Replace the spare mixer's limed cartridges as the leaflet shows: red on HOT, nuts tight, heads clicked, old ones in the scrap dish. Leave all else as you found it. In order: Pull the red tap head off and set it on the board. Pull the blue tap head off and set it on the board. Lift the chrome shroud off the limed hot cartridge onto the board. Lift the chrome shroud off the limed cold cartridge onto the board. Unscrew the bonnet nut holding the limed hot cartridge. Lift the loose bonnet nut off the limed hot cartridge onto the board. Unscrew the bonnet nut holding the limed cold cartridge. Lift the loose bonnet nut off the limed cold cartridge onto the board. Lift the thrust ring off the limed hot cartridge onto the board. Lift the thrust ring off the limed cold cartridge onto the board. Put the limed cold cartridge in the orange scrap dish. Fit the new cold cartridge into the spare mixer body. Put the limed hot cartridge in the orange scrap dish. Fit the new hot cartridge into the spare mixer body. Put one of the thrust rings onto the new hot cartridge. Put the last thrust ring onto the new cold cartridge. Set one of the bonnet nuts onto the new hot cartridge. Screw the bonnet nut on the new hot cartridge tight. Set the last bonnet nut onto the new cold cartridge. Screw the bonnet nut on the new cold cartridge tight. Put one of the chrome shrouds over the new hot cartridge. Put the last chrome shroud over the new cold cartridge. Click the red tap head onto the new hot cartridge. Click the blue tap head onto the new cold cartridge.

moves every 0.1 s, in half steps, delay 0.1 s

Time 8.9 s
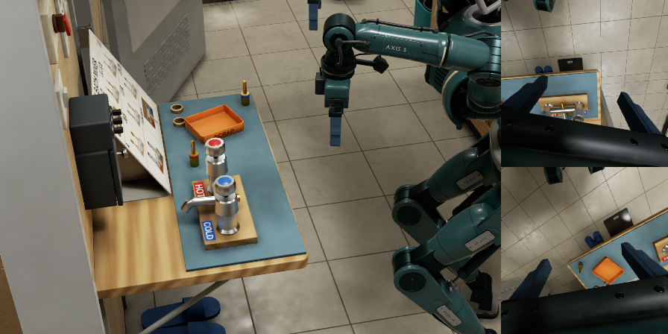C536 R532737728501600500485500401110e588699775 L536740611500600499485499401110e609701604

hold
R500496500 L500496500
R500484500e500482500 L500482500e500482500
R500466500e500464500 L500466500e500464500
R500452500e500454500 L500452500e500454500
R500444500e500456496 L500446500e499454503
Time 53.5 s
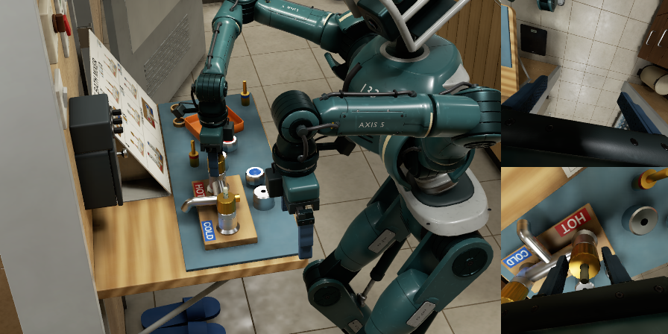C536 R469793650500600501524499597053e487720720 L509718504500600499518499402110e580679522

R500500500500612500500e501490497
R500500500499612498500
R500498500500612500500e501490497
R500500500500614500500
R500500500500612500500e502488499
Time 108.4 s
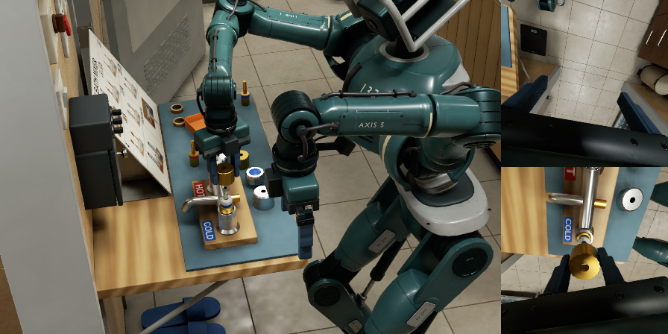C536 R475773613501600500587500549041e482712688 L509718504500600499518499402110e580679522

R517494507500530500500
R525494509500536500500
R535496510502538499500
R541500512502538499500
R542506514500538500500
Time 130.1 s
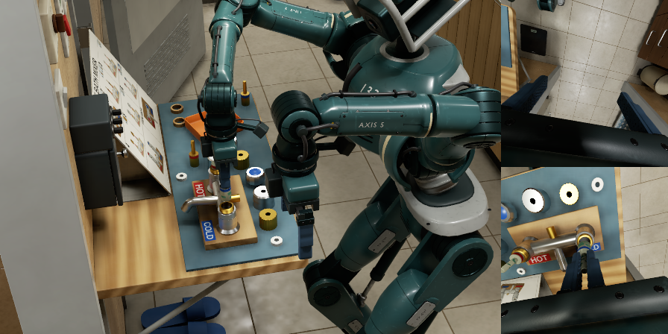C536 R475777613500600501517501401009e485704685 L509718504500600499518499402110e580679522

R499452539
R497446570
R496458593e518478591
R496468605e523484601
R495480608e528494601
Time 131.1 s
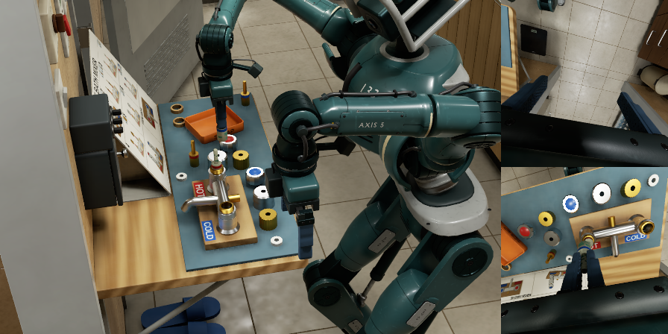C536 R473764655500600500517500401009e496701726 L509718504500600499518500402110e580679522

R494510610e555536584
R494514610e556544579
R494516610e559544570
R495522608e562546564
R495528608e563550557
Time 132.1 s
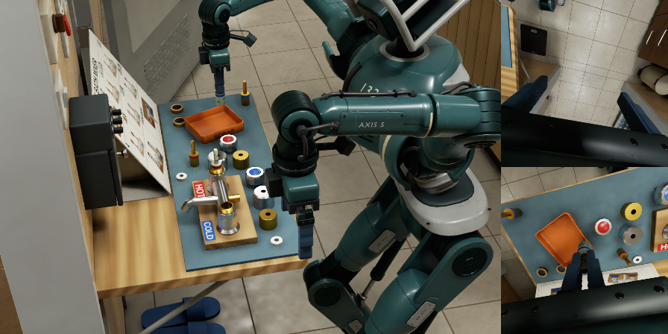C536 R471777711501600500517500401009e527725761 L509718504500600499518499402110e580679522

R495580566
R496582543
R497576524
R500554509
R499532503
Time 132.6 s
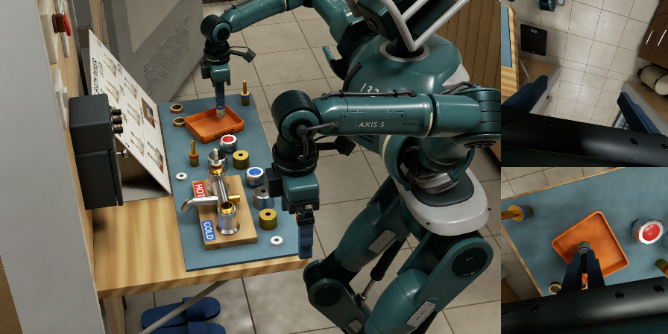C536 R470798726501600500517500401009e534732764 L509718504500600499518499402110e580679522

R499516498
R499510498
hold
hold
hold
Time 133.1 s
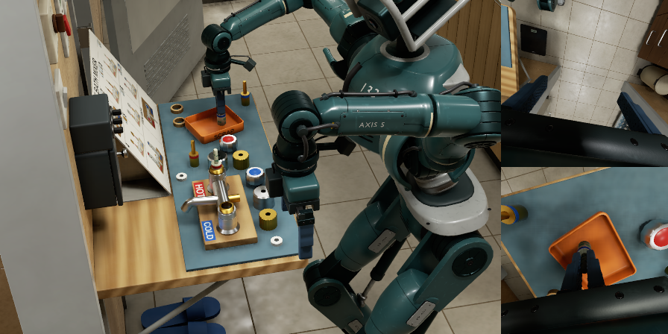C536 R470802727500600501517501401009e533732763 L509718504500600499518499402110e580679522

R500502500500500500515
hold
hold
hold
R500490500
R500474500
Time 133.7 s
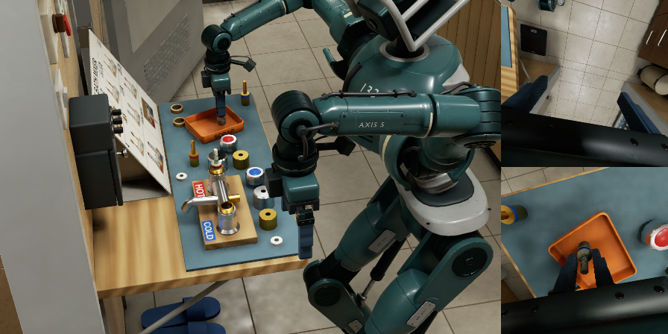C536 R470803727500600501517501401024e533732763 L509718504500600499518499402110e580679522

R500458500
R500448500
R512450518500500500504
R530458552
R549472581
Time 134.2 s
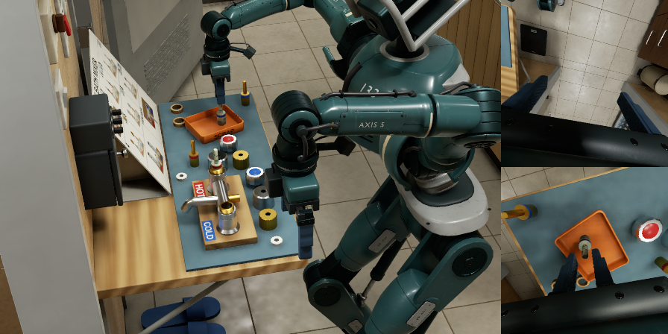C536 R470792728500600501517501401024e536733764 L509718504500600499518499402110e580679522

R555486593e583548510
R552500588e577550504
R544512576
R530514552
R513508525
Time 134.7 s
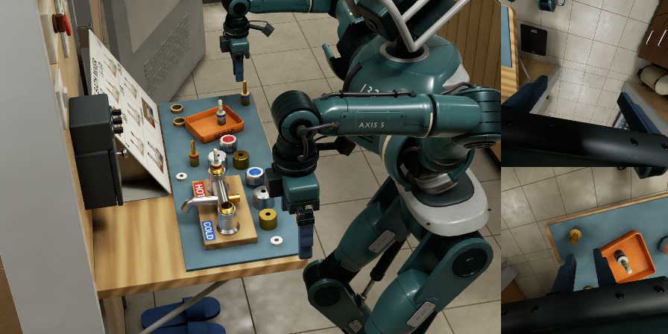C536 R483789749500600500517500401028e556744766 L509718504500600499518499402110e580679522

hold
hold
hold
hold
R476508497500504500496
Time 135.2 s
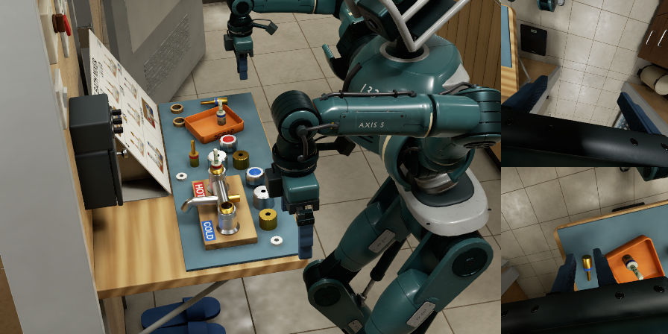C536 R485790752500600500517500401028e558745766 L509718504500600499518499402110e580679522

R448516496500508500500
R425524496500508500500
R413530495500508500500
R409534495500508500500
R409534495501508502500
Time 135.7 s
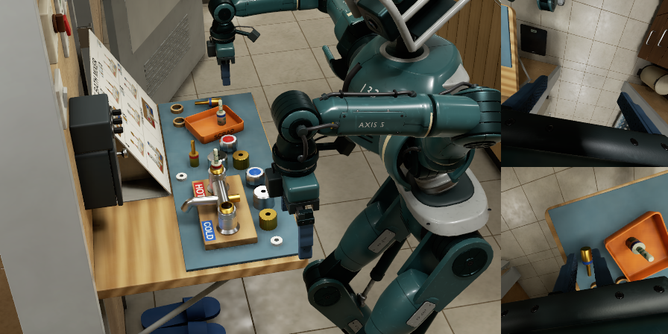C536 R471795752501600501512500401024e544737766 L509718504500600499518499402110e580679522

R426534497501508502500
R445536496501508502500
R471538497498506501500
R488538500
R498538501
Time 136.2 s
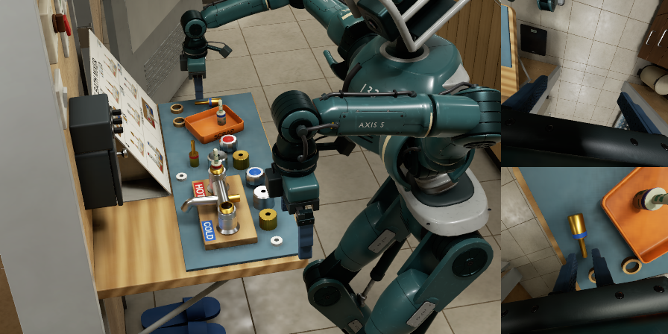C536 R454805751501600501505501400024e525731760 L509718504500600499518499402110e580679522

R500538500
R500528500
R500514500
hold
hold
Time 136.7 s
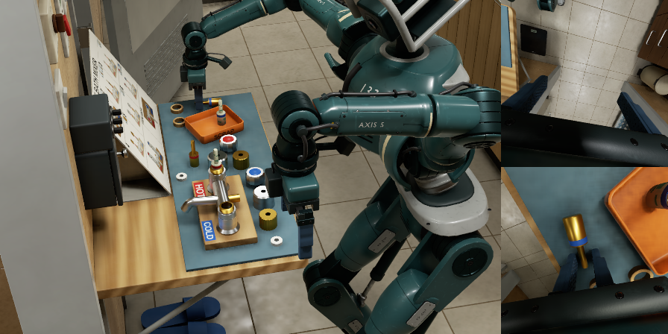C536 R454813751501600500505500400024e523732760 L509718504500600499518499402110e580679522

R500500500
hold
R500500500500500500497
R500500500500500500496
hold
R500500500500500500497
hold
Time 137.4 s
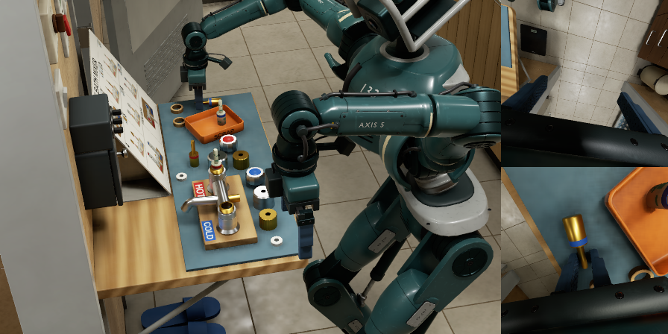C536 R454813751501600500505500400017e523732760 L509718504500600499518499402110e580679522

R500500500500500500497
hold
R500500500500500500497
hold
R500500500500500500497
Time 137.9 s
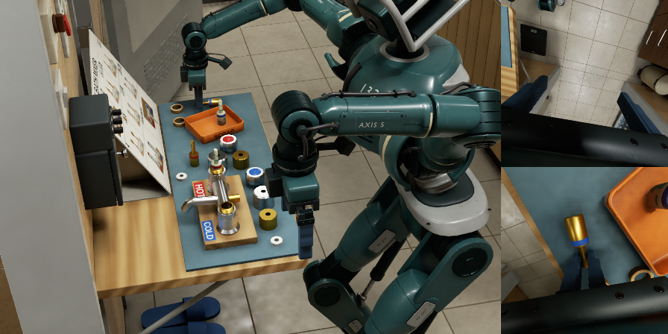C536 R454813751501600500505500400011e523732760 L509718504500600499518499402110e580679522

hold
hold
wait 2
R500500500500500500496
R500500500500500500509
hold
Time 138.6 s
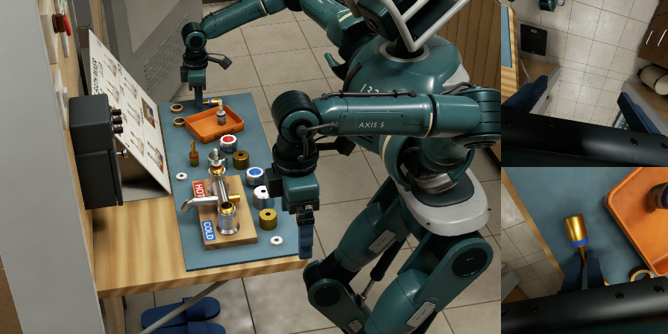C536 R454813751501600500505500400009e523732760 L509718504500600499518499402110e580679522

hold
R500500500500500500509
R500500500500500500509
hold
R500500500500500500509
hold
R500500500500500500514
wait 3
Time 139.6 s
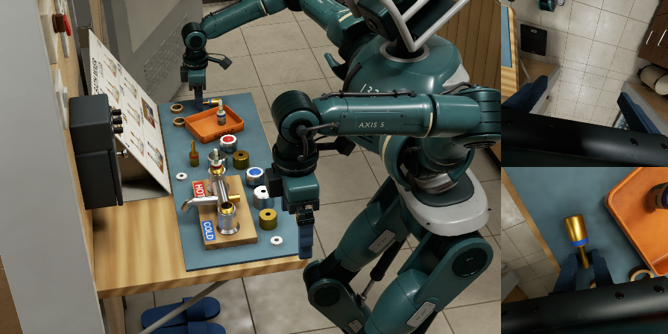C536 R454813751501600500505500400024e523732760 L509718504500600499518499402110e580679522

R500500500500500500497
hold
R500500500500500500497
hold
R500500500500500500497
hold
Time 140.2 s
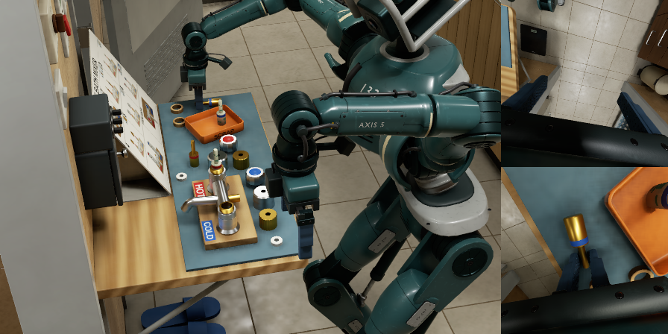C536 R454813751501600500505500400017e523732760 L509718504500600499518499402110e580679522

R500500500500500500497
hold
R500500500500500500497
hold
hold
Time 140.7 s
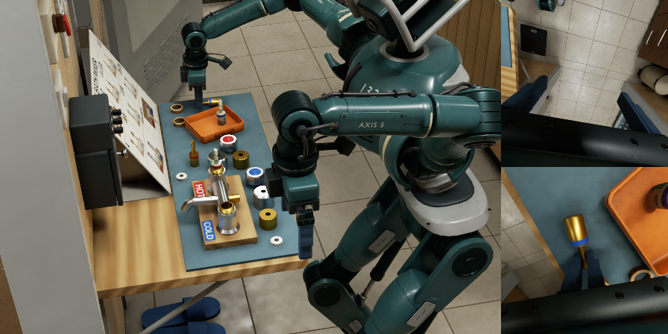C536 R454813751501600500505500400009e523732760 L509718504500600499518499402110e580679522

hold
hold
R500500500500500500496
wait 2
R500500500500500500509
hold
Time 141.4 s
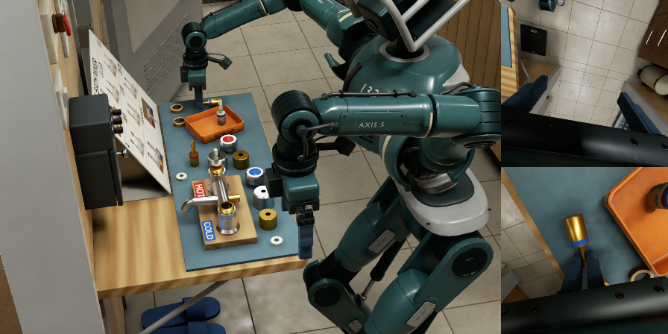C536 R454813751501600500505500400009e523732760 L509718504500600499518499402110e580679522

R500500500500500500509
R500500500500500500509
R500500500500500500509
R500500500500500500509
hold
R500500500500500500509
hold
hold
R500500500500500500514
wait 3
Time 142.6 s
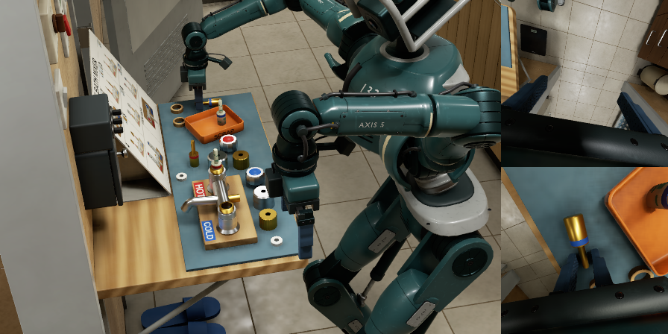C536 R454813751501600500505500400024e524732760 L509718504500600499518499402110e580679522

R500500500500500500497
hold
R500500500500500500496
hold
R500500500500500500497
hold
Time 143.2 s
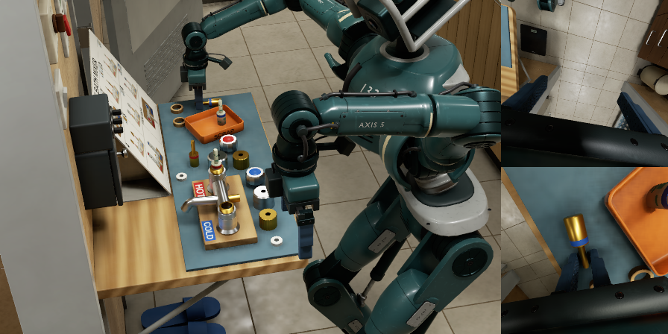C536 R454813751501600500505500400020e523732760 L509718504500600499518499402110e580679522

R500500500500500500497
hold
R500500500500500500497
hold
R500500500500500500497
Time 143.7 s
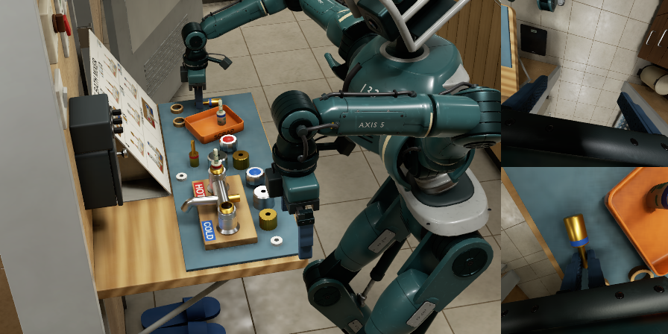C536 R454813751501600500505500400011e523732760 L509718504500600499518499402110e580679522

hold
hold
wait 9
R500500500500500500515
hold
hold
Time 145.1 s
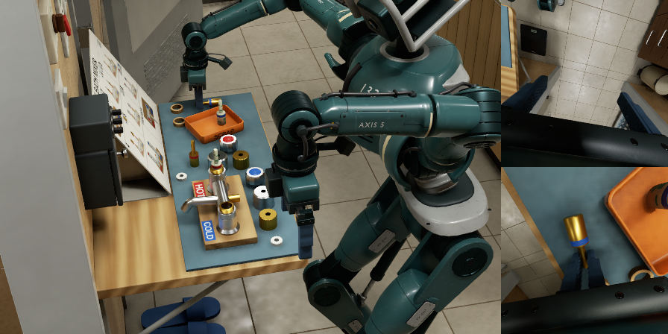C536 R454813751501600500505500400015e523732760 L509718504500600499518499402110e580679522

hold
R500500500500500500497
hold
hold
R500500500500500500497
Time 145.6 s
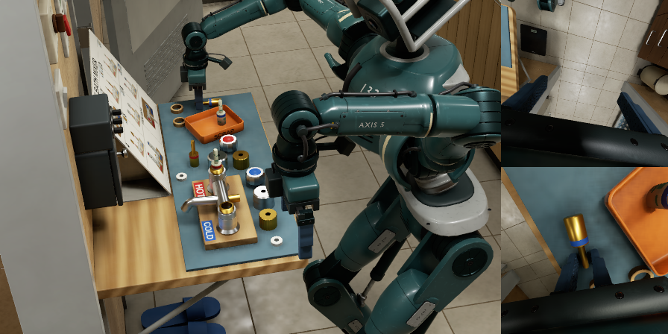C536 R454813751501600500505500400021e523732760 L509718504500600499518499402110e580679522

hold
R500500500500500500497
hold
R500500500500500500497
hold
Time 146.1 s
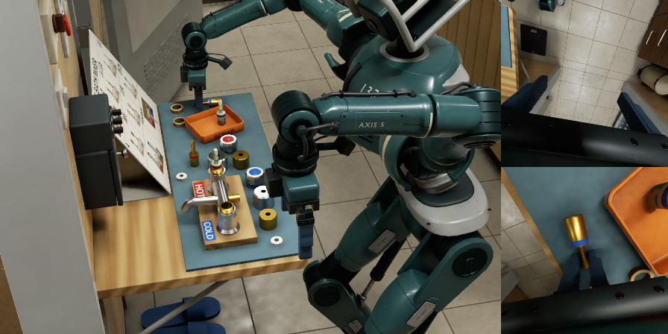C536 R454813751501600500505500400012e523732760 L509718504500600499518499402110e580679522

R500500500500500500497
hold
hold
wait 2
R500500500500500500496
R500500500500500500497
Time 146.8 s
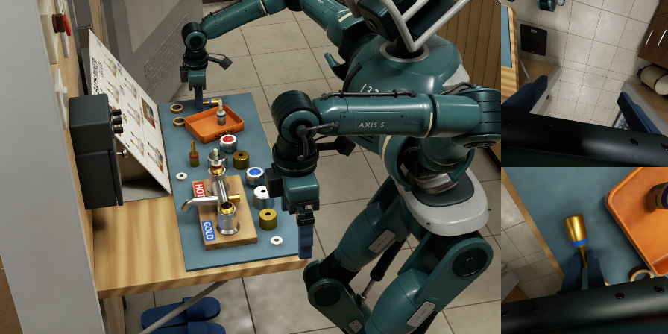C536 R454813751501600500505500400009e523732760 L509718504500600499518499402110e580679522

hold
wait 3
R500500500500500500515
hold
hold
hold
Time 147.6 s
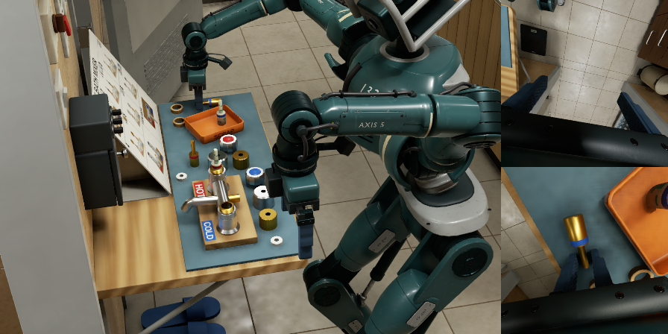C536 R454813751501600500505500400024e523732760 L509718504500600499518499402110e580679522

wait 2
R493500499
R486500499
R481500499
R482500501
R488500500
